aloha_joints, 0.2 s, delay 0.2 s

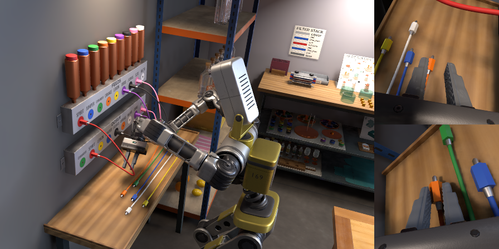R joints 96 38 -126 95 46 -93 -10, 522 -364 22, 35 -76 -55, -87 -3 -50, 17. L joints 109 -1 -127 68 102 -110 -27, 482 148 123, -9 76 -65, 99 12 0, 24. Torso joints 307. Base. Camera -162 1294 1038, 29 -84 -46, -92 -37 10
[1.899, -0.022, -2.215, 1.181, 1.780, -1.928, -0.473, 0.22, 1.672, 0.662, -2.208, 1.653, 0.806, -1.616, -0.171, 0.16, 0.307, 0.000, 0.000, 0.000]

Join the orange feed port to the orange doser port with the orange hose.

[1.855, 0.010, -2.277, 1.237, 1.762, -1.842, -0.433, 0.22, 1.665, 0.665, -2.209, 1.648, 0.806, -1.598, -0.169, 0.00, 0.306, 0.000, 0.000, 0.000]
